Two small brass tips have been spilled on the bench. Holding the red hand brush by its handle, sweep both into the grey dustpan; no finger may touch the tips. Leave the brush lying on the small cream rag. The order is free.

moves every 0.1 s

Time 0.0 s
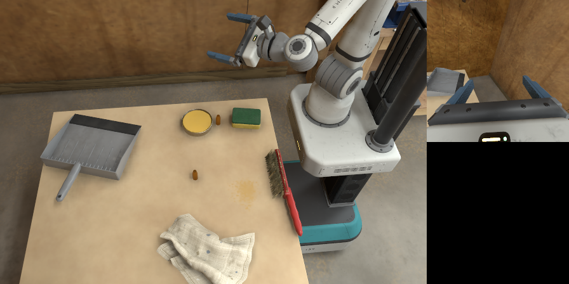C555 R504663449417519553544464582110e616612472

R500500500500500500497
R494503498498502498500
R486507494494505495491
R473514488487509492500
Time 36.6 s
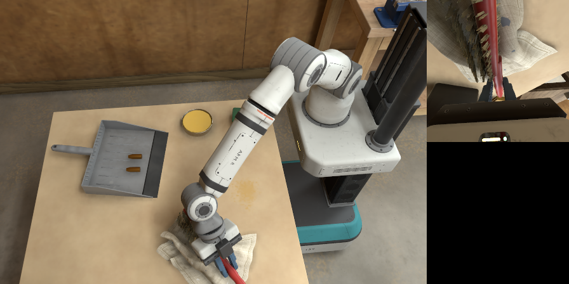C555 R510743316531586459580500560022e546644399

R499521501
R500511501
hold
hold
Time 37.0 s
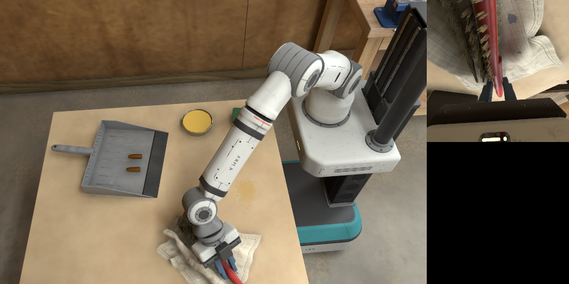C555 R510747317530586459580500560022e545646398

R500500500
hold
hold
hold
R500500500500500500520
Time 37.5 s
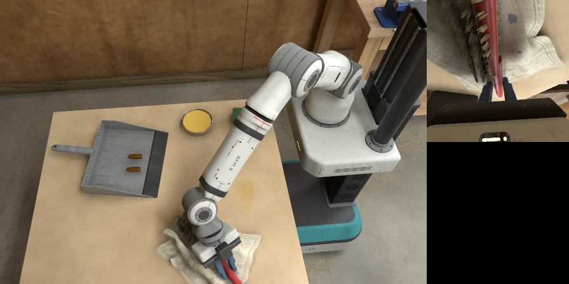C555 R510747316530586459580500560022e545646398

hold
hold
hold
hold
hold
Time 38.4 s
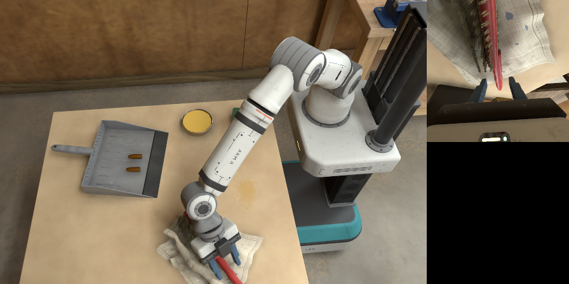C555 R509740317530586458581501559049e546644400

R490463507496506501505
R480465511492513504500
R472471515489519505504
R468476518489521506500
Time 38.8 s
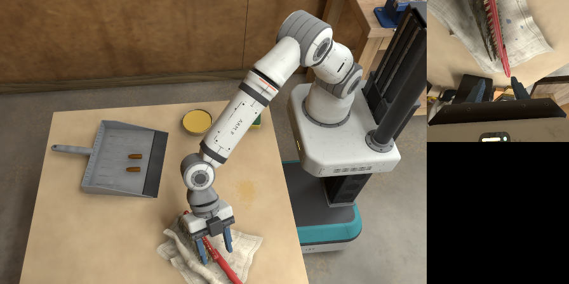C555 R500727322515581443591511541058e549634409

R465481520490522507503
R462484522491523507500
R461486524493524507503
R460488525494524508500
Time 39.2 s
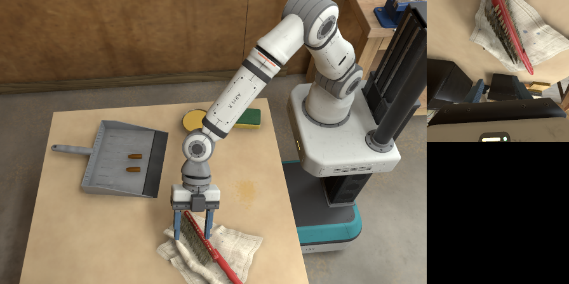C555 R484720332486573433597524507064e553627419

R460489527496524508500
R460490529497524508500
R464491526498521507500
R473495520500516505500
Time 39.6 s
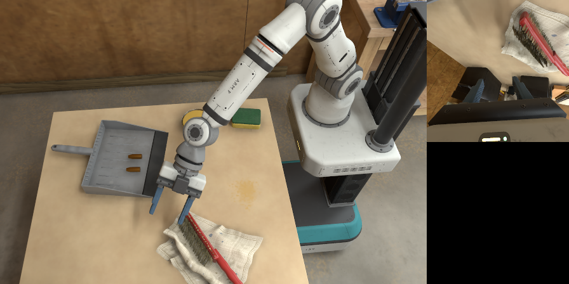C555 R469716343459568439591533475064e554624424

R483497511500510503500
R493498505500505502500
hold
hold
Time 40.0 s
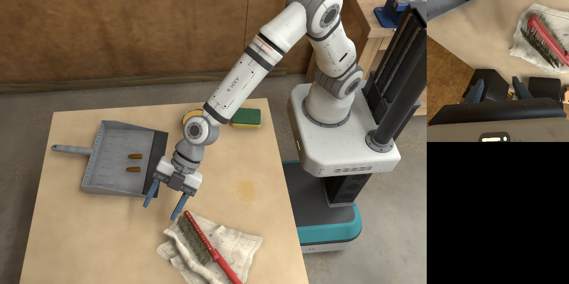C555 R466716345453567442588535469064e555624424

hold
hold
R499500500
R494499500500502501500
R481496502499506503500
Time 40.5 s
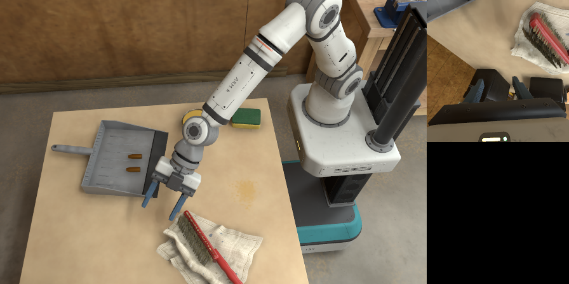C555 R464715345451566443587536467064e554624424

R464491506499512505500
R446488514498518507500
R432486522498524508500
R425486533499530508500
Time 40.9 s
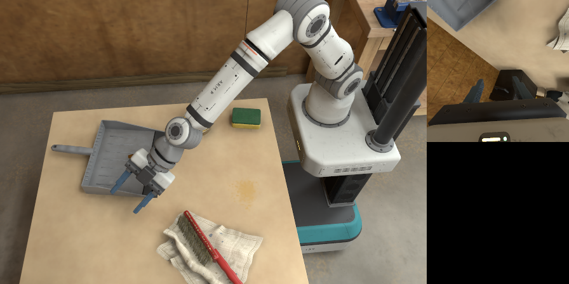C555 R440711352431559458571543444064e548628422

R424488544500534507500
R431494554501537503500
R441500560501538500500
R456508562501537496500
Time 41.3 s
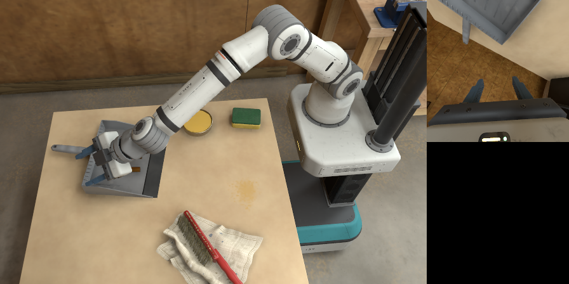C555 R413709375418557499532545417064e537638419

R471515559501535492500
R484519552500531489500
R495521542499527488500
R502521532498522488500
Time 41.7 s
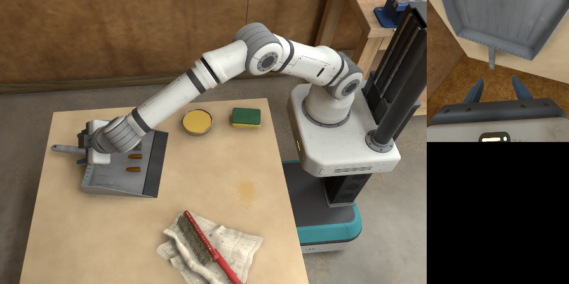C555 R407716393432568528504542409064e526649418

R505518522498516489500
R505513514499510491500
R504506508499506495500
R502502502
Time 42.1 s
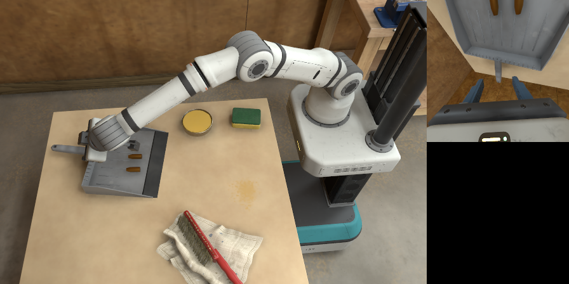C555 R409722400447577537493539408064e522655418

hold
hold
hold
R495508504500500500497
R489518509500500500493
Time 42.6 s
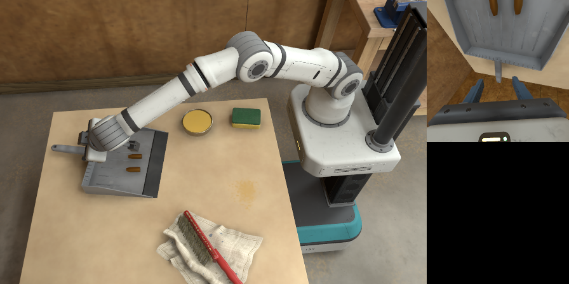C555 R409723401447576537493539408061e521656418

R481530515
R478534517500500500494
R480531515
R484524512500500500495
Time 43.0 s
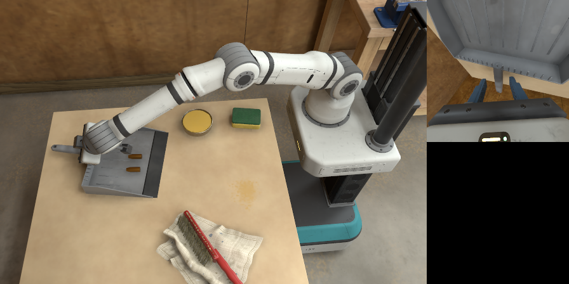C555 R400736407448577537493539408051e514667420

R488518510
R491515507
R495508504
R498502502
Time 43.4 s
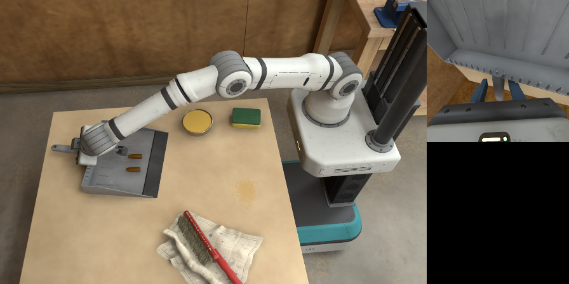C555 R396742410448577537493540408046e511673421

hold
R500500500500500500460
R500500500500500500460
R501499500500500500460
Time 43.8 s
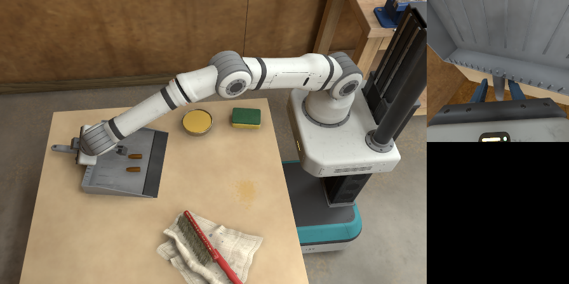C555 R396742410448577537493539408040e510673421

R501499500500500500460
hold
hold
hold
hold
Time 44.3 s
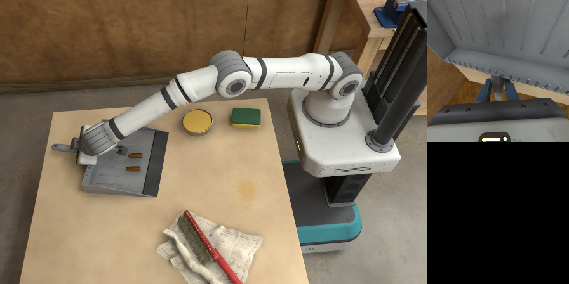C555 R396742410448577537493539408029e511673421

R498497497501497499500
R497495494501493498500
R495495490500489498500
R494497488500485499500
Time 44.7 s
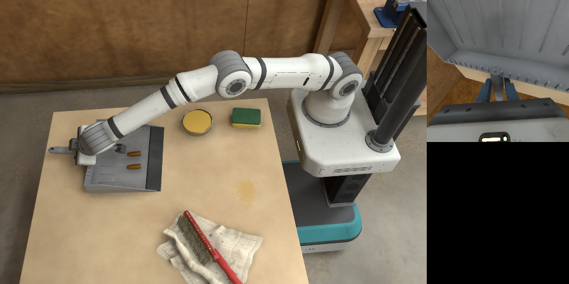C555 R395741408447578534500540408028e511673421

R493498486500483499500
R494498486500483500500
R495498486500484500500
R496499486500483500500
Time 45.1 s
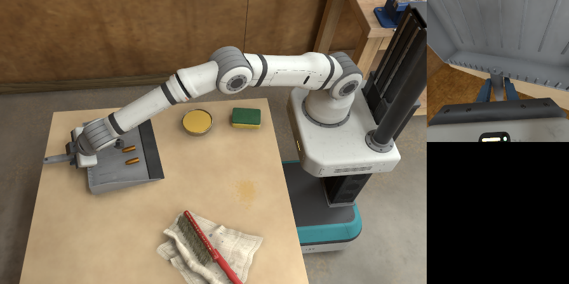C555 R392741402440578518524539411028e511671422

R497499486500483500500
R498498487500483500500
R499499487501484500500
R499499488501484500500
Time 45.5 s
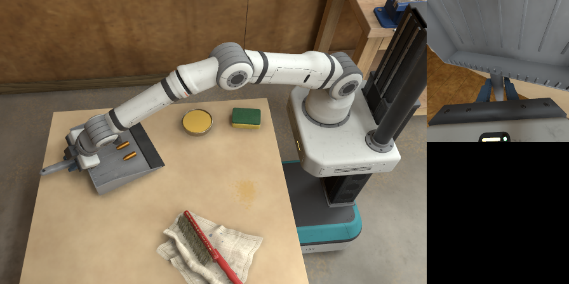C555 R391741396438578504545539420028e511669424

R500499488500483500500
R501498489500483501500
R502499490500483501500
R502499489500483500500
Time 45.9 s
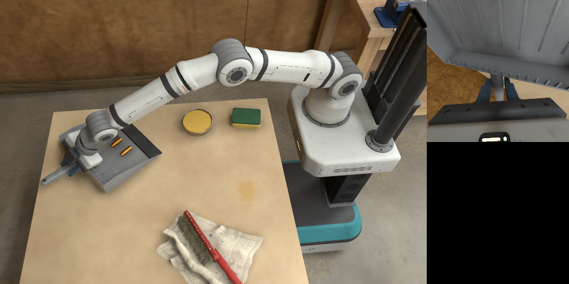C555 R391741391439578489563539433028e511667426

R502499490500483500500
R504499491500483501500
R505499492500483501500
R505499493500483501500
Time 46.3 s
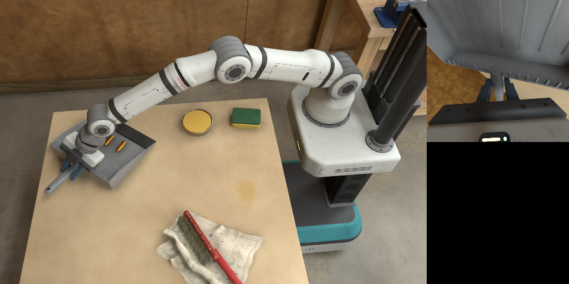C555 R393741387443578474577539450028e511667428

R505499493500483500500
R506499494500483501500
R506499495500483501500
R506501496499485501500
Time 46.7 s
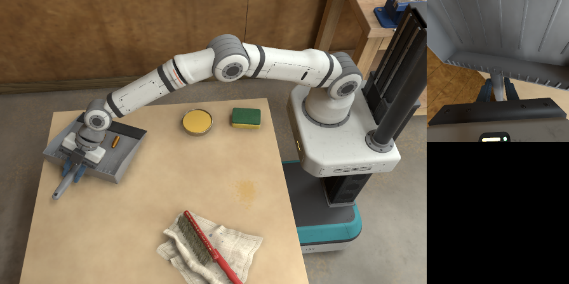C555 R395741384451578461587539470028e509668431

R504502497498488501500
R503503498498492502500
hold
hold
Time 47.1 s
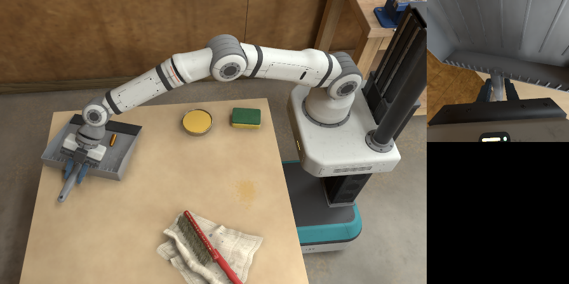C555 R396742383456577454590539480028e508670433

R499501500500499501500
hold
hold
R500500500500499502516
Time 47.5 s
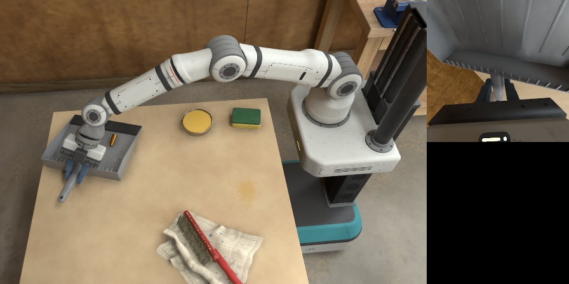C555 R396742383457577453590538480028e508670433

hold
hold
hold
R500497500500500501503
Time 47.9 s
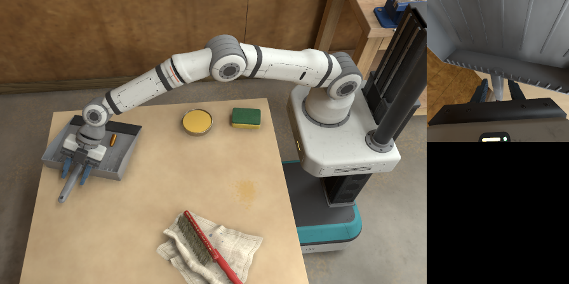C555 R396742383456577453590539481044e508670433

R504490504
R509480509500500500504
R515470514
R521465516500500500504
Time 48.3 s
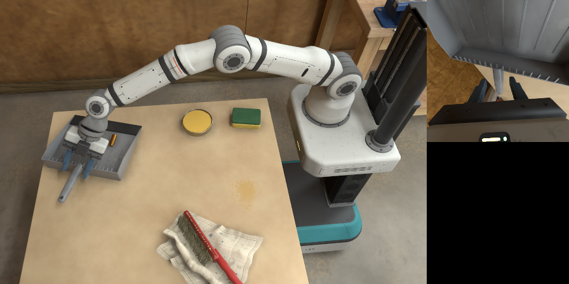C555 R400735387456576453590540480051e511662435

R529464518
R536464520501500500504
R540464521
R541465521500500499503
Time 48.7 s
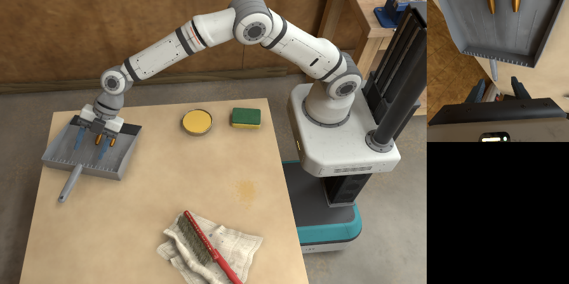C555 R414720395455576453589540480059e524642440

R541466520
R539467519
R531473515
R522482511
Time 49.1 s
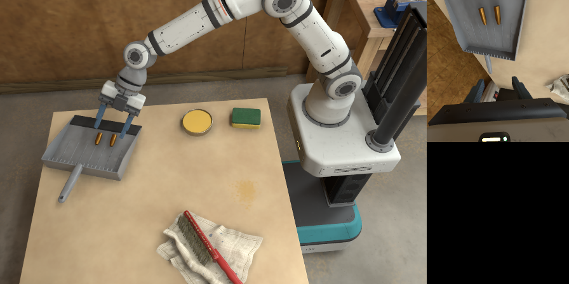C555 R429707403455576453589540480062e540627445

R511492505
R504497501500500500503
R500499500
hold
